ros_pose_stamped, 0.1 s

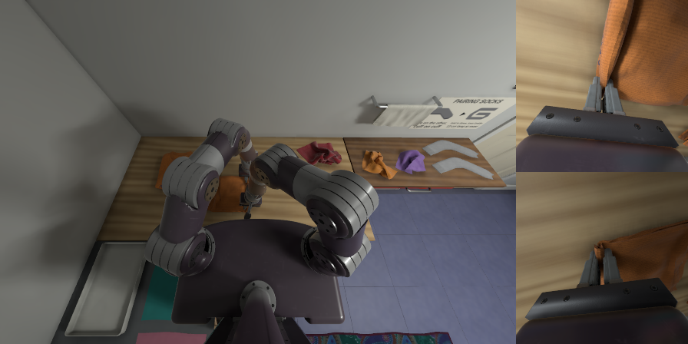R 286 62 819, 1 20 -98, 0 98 20, 13. L 436 61 821, -1 6 -100, -1 100 6, 10. Base. Head 0 60. Camera 8 15 1651, 50 -1 -87, 0 -100 1
right_pose: {position: {x: 0.2862, y: 0.0616, z: 0.8189}, orientation: {x: 0.002, y: 0.995, z: 0.103, w: 0.003}}
right_gripper: {position: 0.0126}
left_pose: {position: {x: 0.4361, y: 0.0608, z: 0.8212}, orientation: {x: 0.006, y: -1.000, z: -0.030, w: 0.003}}
left_gripper: {position: 0.0095}
base: {forward: 0.0000, left: 0.0000, turn_left: 0.000}
head: {pan: 0.000, tilt: 1.049}

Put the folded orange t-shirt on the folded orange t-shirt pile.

right_pose: {position: {x: 0.2851, y: 0.0698, z: 0.8309}, orientation: {x: -0.002, y: 0.996, z: 0.093, w: 0.002}}
right_gripper: {position: 0.0072}
left_pose: {position: {x: 0.4372, y: 0.0683, z: 0.8317}, orientation: {x: 0.011, y: -1.000, z: -0.016, w: 0.004}}
left_gripper: {position: 0.0051}
base: {forward: 0.0001, left: 0.0000, turn_left: 0.000}
